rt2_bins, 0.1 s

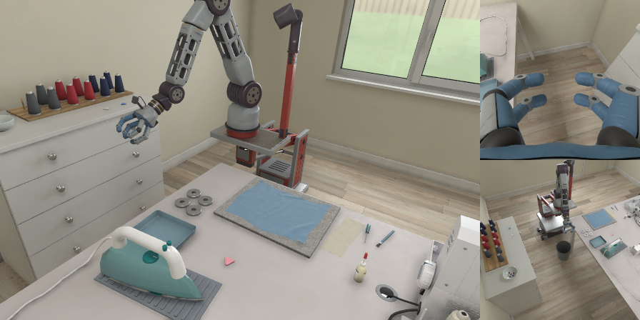R 873 -153 950, 82 -20 -54, -24 -97 0, 42, tips 18 -29 131, 18 29 130, -18 29 130, -18 -29 130. Base. Camera 1523 756 1437, -75 -47 -47, -55 83 5

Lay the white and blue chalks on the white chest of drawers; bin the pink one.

0 134 146 127 128 127 138 170 128 128 128 128 128 128 128 128 128 128 128 128 128 128 128
